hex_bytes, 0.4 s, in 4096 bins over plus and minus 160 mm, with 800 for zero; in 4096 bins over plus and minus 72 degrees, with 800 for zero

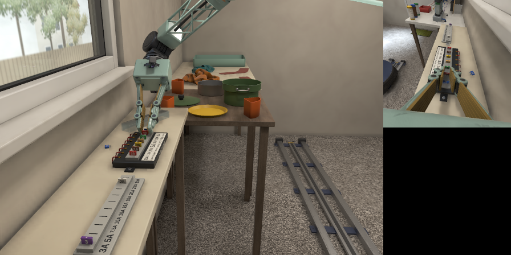R -148 317 949, -7 64 -77, -100 0 9, 18. Camera 376, 0 33 95, 100 1 0

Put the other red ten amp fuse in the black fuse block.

7B6800841800800800F3C
